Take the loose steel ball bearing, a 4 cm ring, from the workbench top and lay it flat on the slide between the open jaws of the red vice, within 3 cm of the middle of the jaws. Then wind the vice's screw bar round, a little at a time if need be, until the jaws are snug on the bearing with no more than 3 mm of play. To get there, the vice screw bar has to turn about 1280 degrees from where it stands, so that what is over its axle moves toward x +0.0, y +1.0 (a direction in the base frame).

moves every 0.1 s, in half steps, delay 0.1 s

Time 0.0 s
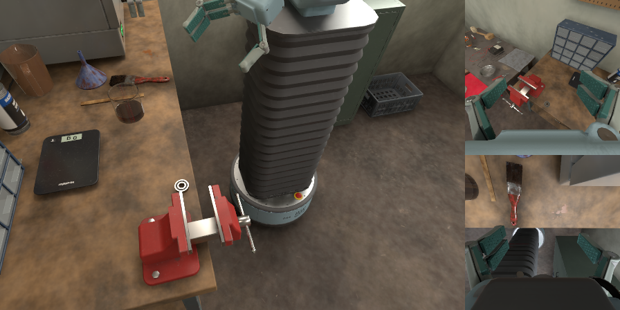C551 R418622512500600500476500597120e473583526 L493573367438550439427491567120e581531377

hold
R500504500 L500504500
R500516500e500516500 L500516500e500516500
R500532500e500534500 L500532500e500530502
R500546500e500548500 L500548502e500546500
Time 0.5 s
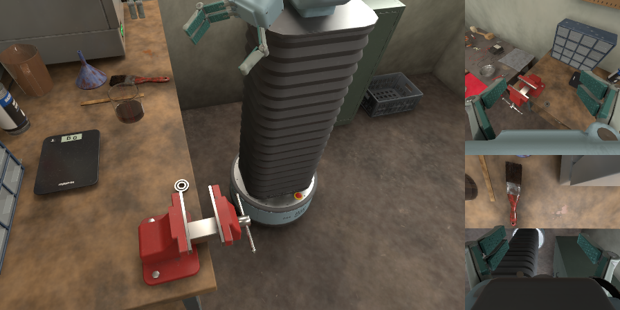C551 R418624512500600500476500597120e473584526 L493575367438550439427491567120e581532376

R500554500e502552500 L500554500e499556496
R500552500e502548500 L500550500e499554496
R500544500e500544500 L500544500e500546498
R500536500e500540500 L502538500e500538502
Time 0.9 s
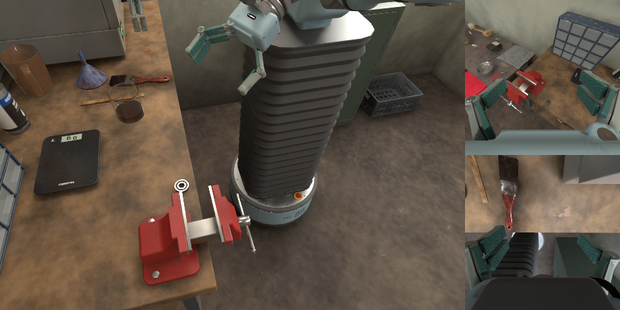C551 R418636512500600500476500597120e474595526 L493587367438550439427491567120e581543375

R500538500e500542500 L502540502e500540502
R502544502e500546500 L500542502e500544502
R500540500e500542500 L500538500e500538502
R500530500e498536500 L500530500e504528507
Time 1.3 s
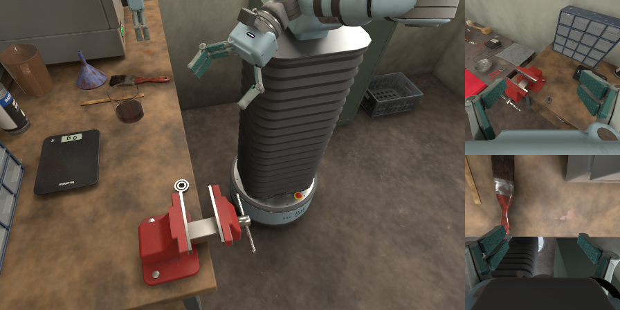C551 R418644512500600500476500597120e474604526 L493595367438550439427491567120e581552376

R500514500 L500514500
hold
hold
hold
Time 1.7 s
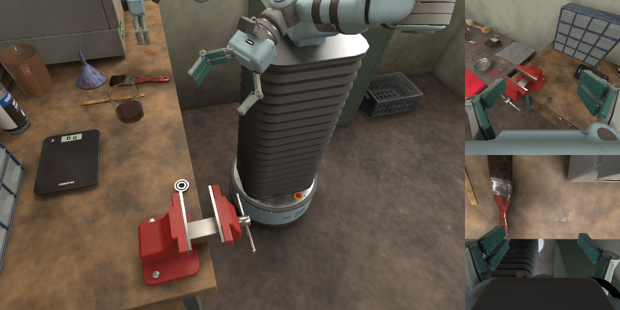C551 R418647512500600500476500597120e473608526 L493598367438550439427491567120e581556377

hold
L485512499498504502460
L469524501499510506460
L453538501500516510460
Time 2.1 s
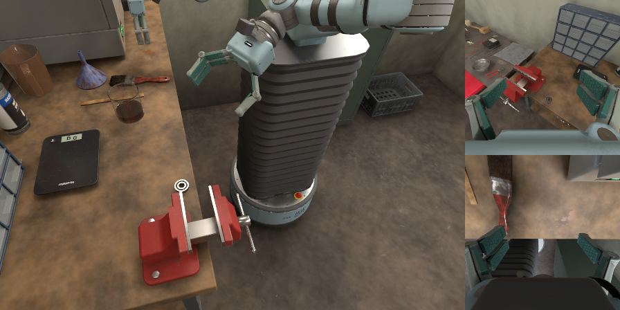C551 R418647512500600500476500597120e473608526 L491599367436549440428491569116e580556376

L443550501499520515460
L434558501500526518472
L430562500501530522500
L436562500501534522500
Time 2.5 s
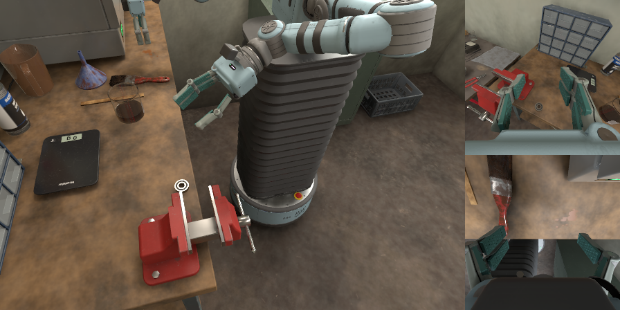C551 R418647512500600500476500597120e473608526 L478610366423541451441484579064e575564372

L445560500500536518500
L457548502502534516500
L467540501503532512500
L478530501504530509500
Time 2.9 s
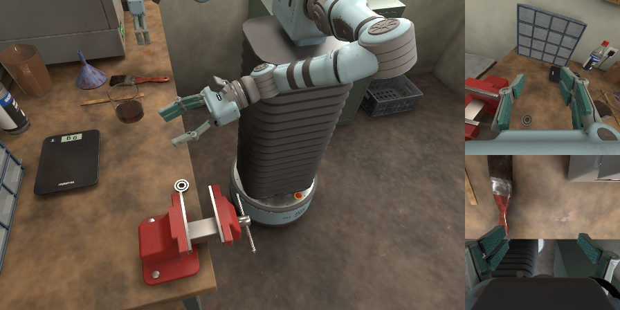C551 R418647512500600500476500597120e473608526 L467621366408529473466476591064e570573369

L484524500503528505500
L492522500502522502500
L498522498502516498500
hold
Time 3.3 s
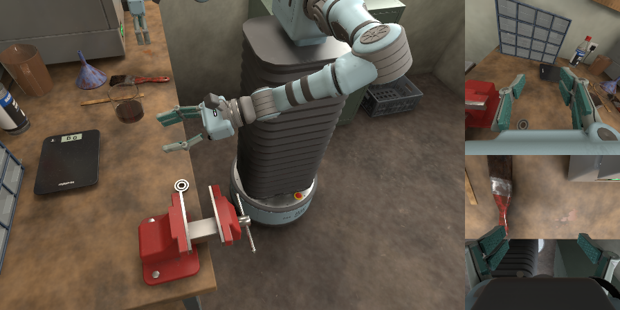C551 R418647512500600500476500597120e473608526 L465626366405527488481474595064e568575369

L500504500500504498500
hold
L500500500500500500500
hold
